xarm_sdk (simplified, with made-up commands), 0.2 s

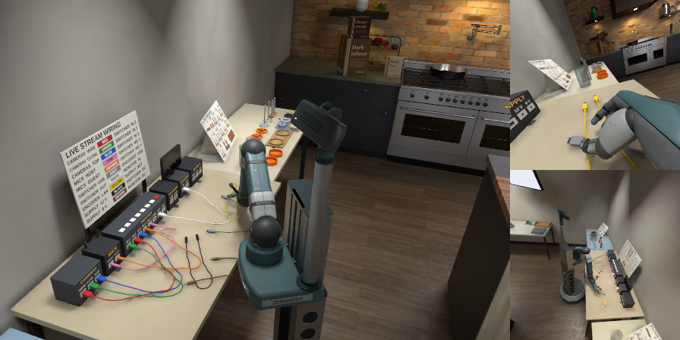R 72 -642 896, 54 -65 -54, -77 -64 0, 18, tips 15 23 124, 15 70 125, 6 44 74. Base. Camera 386 1175 2043, -20 -86 -48, -98 21 3
arm.set_servo_cartesian([71.9, -642.2, 896.2, 179.9, -57.1, -50.3])
arm.set_gripper_position(163)
arm.move_thumb(14.9, 23.3, 124.2)
arm.move_index(15.3, 69.8, 125.5)
arm.move_middle(6.1, 43.6, 74.0)
base.move(0.0, 0.0, 0.0)

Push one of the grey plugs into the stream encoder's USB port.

arm.set_servo_cartesian([91.4, -665.7, 872.2, 179.5, -57.8, -48.4])
arm.set_gripper_position(165)
arm.move_thumb(14.8, 23.4, 124.3)
arm.move_index(15.1, 70.1, 125.5)
arm.move_middle(6.0, 43.5, 74.0)
